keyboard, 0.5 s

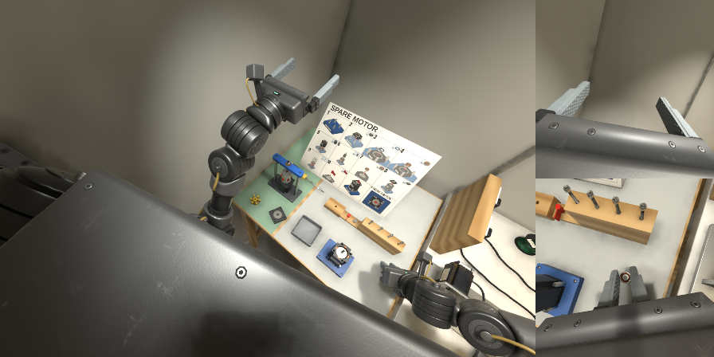R 400 715 105, 11 86 50, 98 0 -21, 18. L 96 248 435, 68 -20 70, 71 -7 -70, 110. Base. Camera 770, 0 85 53, 100 0 0

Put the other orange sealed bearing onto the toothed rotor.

R> a101 r76 w22 q20 x18
